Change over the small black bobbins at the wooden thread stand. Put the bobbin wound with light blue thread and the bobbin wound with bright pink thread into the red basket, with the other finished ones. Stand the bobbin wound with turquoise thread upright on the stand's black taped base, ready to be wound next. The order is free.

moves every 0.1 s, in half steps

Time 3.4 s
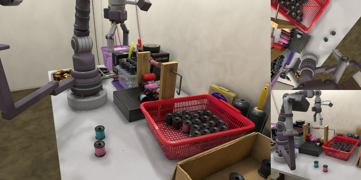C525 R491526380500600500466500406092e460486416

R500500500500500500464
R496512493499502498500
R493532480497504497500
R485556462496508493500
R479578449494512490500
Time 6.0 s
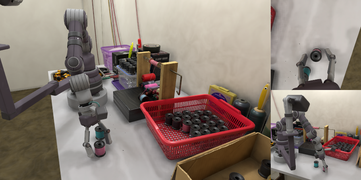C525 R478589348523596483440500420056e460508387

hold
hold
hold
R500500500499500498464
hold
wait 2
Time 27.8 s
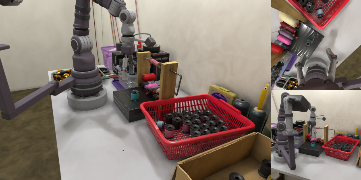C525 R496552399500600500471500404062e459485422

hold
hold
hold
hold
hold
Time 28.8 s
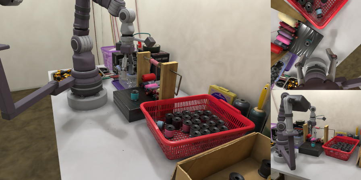C525 R496552399500600500471500404062e459485422

done
